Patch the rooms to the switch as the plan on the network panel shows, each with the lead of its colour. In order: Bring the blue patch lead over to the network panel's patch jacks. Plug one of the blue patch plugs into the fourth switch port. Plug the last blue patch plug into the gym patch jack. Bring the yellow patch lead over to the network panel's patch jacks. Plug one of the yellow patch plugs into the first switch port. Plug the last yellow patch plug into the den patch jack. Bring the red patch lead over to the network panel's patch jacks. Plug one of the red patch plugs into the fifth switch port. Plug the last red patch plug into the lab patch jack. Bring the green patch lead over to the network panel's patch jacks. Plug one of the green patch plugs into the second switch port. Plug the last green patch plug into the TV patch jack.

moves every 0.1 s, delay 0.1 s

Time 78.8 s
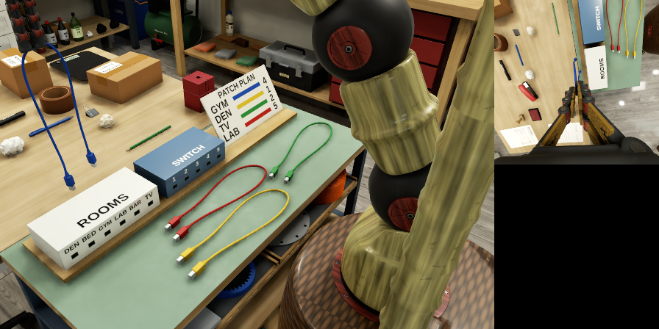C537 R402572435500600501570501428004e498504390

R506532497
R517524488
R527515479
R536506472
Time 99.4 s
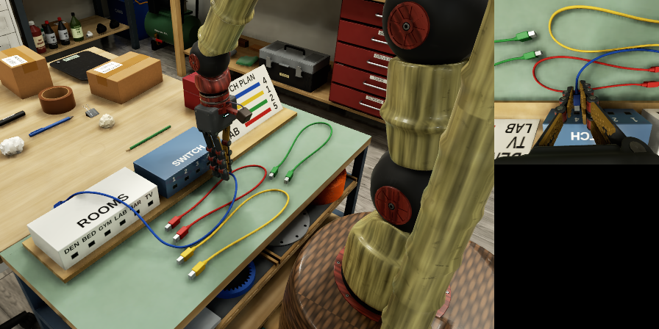C537 R485657453507600495441500419013e522507406

R495499505
R496498504
hold
R496498504
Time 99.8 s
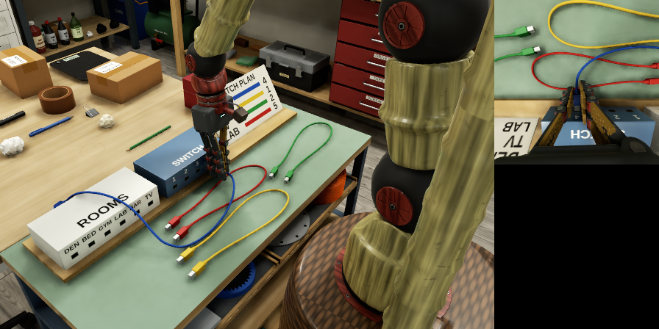C537 R484657454508599494441500419013e521509407

hold
hold
R497497503
R499497502
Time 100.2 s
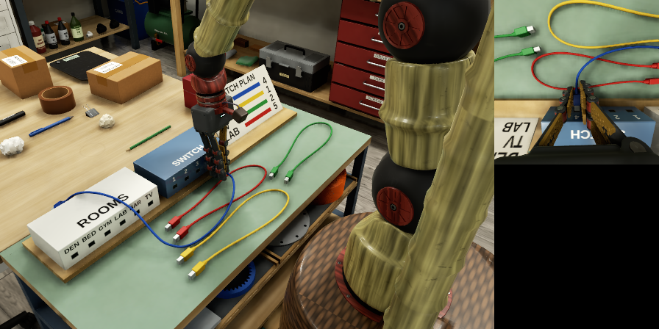C537 R484658454508599494441500420013e520509408

R501497500
R502496500
R500495500
R499495502
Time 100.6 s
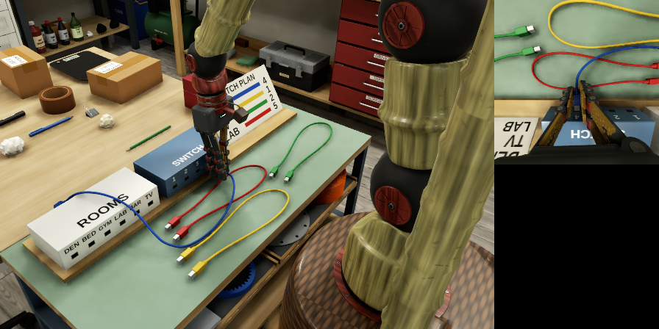C537 R484657455508600494441500419013e521508407

R497496503
R496498503
R497498502
hold
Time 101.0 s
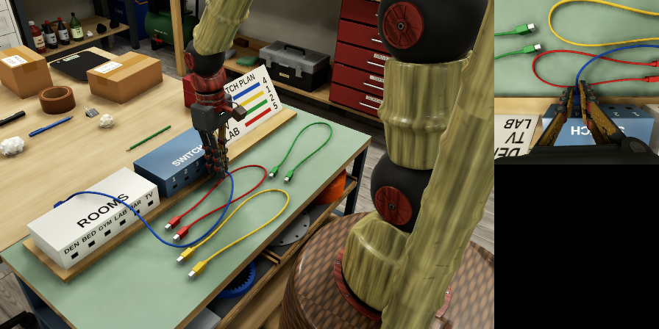C537 R483657455508600494441500419013e521508407

hold
R499498501
R498498502
R495499504
R493499506
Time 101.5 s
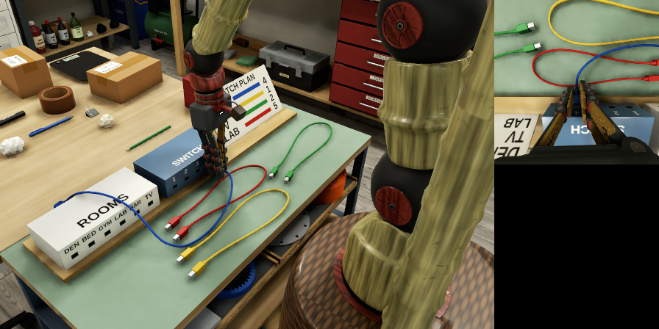C537 R483657456508600494441500419013e521508407

R493499506
R492498507
R493497507500499499500
R493496507498498497500
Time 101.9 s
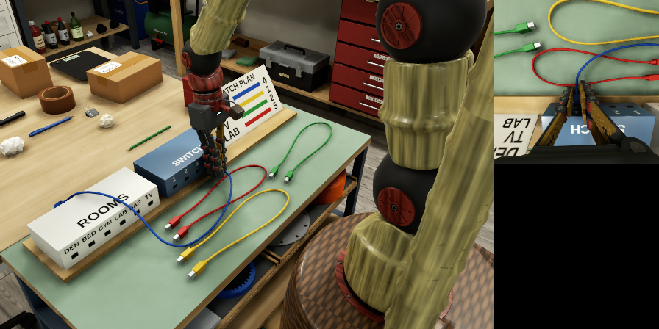C537 R482657456509599493441500419013e519509409

R493496507500498499500
R494497507503498503500
R496498505506499507500
R496500504508501510500
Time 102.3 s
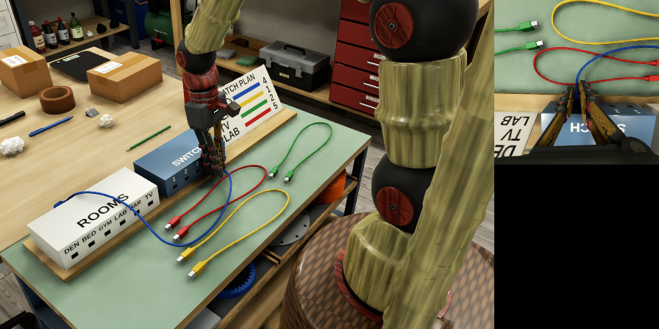C537 R481657457511599492443500418013e518511410

R495500504506504508500
R494499503503505503500
R495498504500502499500
R496498504499499498500
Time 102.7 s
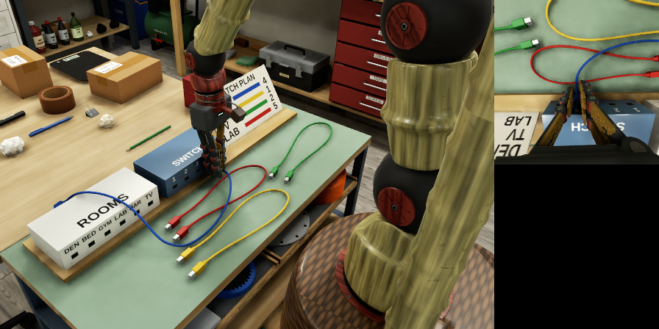C537 R481657457506600496439500420013e520509408

R496498504499499499500
hold
R497498503
R497498503501499501500
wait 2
R498498502
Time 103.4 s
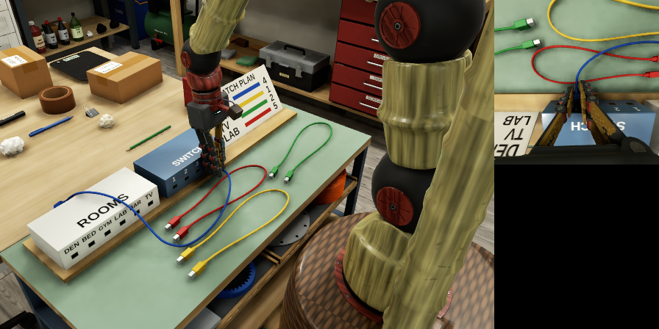C537 R481657457508600494440500420013e519509409

R499498501
R500498500
R501498499501500501510
R501498499501500501509
hold
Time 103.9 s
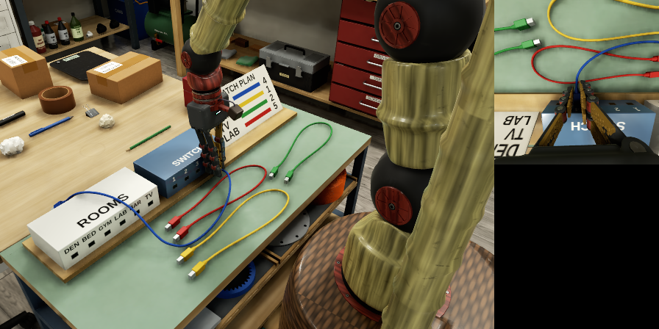C537 R481657457507600495440500420013e520509408

hold
hold
hold
hold
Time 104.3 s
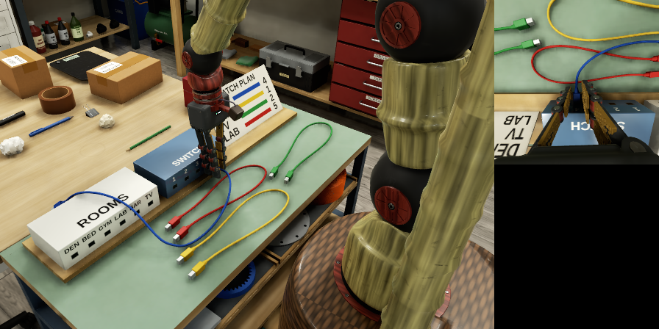C537 R481657457507600495440500420022e520508408

hold
R502492499
R502483499
R502469499501500501500
R500460497501499502521
